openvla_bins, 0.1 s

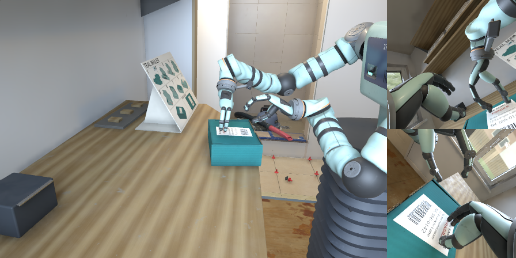R 103 -11 968, -7 93 35, -19 34 -92, 33, tips 11 16 105, 18 63 106, 4 60 105. L 177 -46 892, -85 48 22, 52 70 48, 41, tips 13 -13 105, 18 -66 106, 4 -67 105. Base. Camera 416, 0 -94 -35

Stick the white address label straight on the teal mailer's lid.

137 128 126 128 119 125 98 129 128 128 128 126 128 128 128 128 120 132 113 122 136 128 138 128 128 128 128 128 128 128 128 128 128 128 128
